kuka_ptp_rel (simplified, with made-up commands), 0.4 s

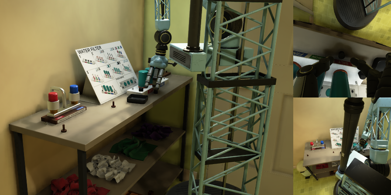R joints -38 39 -5 144 -56 -9 -60, 366 237 903, 0 10 -99, -88 48 5, 49, tips 0 -37 176, 30 124 157, 0 35 178, -30 124 157. Torso joints 637. Camera -1373 762 1400, 92 -25 -30, -25 -97 3

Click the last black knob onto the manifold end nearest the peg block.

PTP_REL {A1 -1.22, A2 0.90, A3 -1.14, A4 -0.13, A5 0.57, A6 -1.03, A7 -0.91}
GRIP(49.9)
